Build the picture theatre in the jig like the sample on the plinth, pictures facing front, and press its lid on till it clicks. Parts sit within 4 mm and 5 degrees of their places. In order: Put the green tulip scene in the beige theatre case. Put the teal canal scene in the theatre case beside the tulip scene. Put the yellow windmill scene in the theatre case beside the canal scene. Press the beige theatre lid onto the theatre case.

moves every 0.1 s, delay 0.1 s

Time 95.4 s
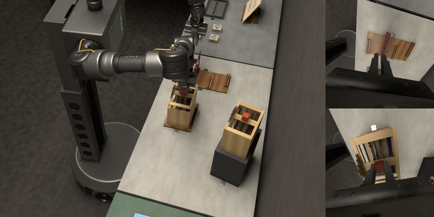C549 R526812543500600500596500471023e512715489 L544803622500600500596500471010e528707675

R499516501
R499512500
R499510500
R500510500
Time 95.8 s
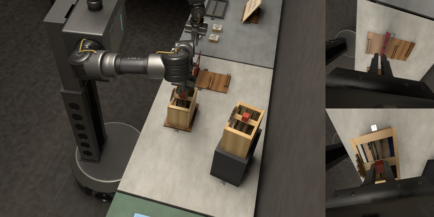C549 R526819543500600500596500471023e513720491 L544803622500600500596500471010e528707675

R500510500
R500512500
R500513500
hold
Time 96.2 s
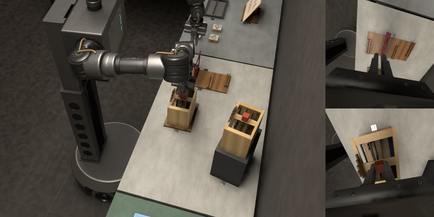C549 R526820543501600500596499471023e514722491 L543802623500600500596500471010e528707675

hold
hold
R500506500
R500501500500500500515
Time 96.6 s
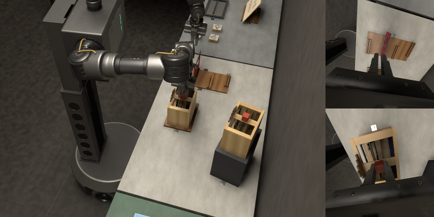C549 R526820543501600500596500471023e514722491 L544803623500600500596500471010e528707675

R500500500
hold
hold
hold
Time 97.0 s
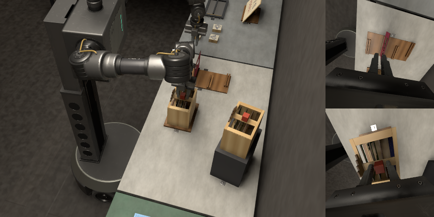C549 R526820543500600500596500471038e513722491 L544803622500600500596500471010e528707675

hold
R500498499
R500489499
R499478499
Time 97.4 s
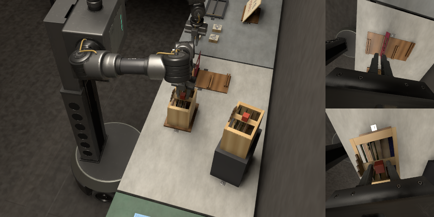C549 R526819543500600500596500471038e513722491 L544803623500600500596500471010e528707675

R497465498
R492459495
R482463485e485469481
R471472476e482474473
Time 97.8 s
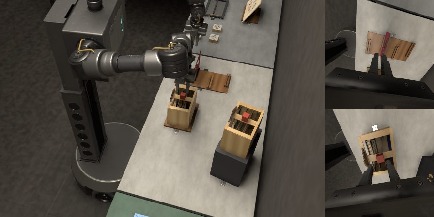C549 R524805542501600500596499471038e511713488 L544803623500600500596500471010e528707675

R466480471
R468485472500500501500
R476491480
R484494487
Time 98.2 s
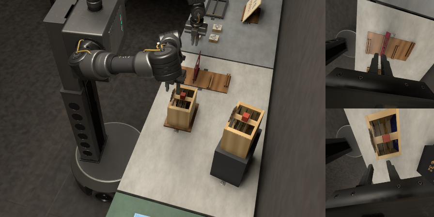C549 R511797531501600500596499471038e503704476 L544803622500600500596500471010e528707675

R492497495
hold
hold
hold
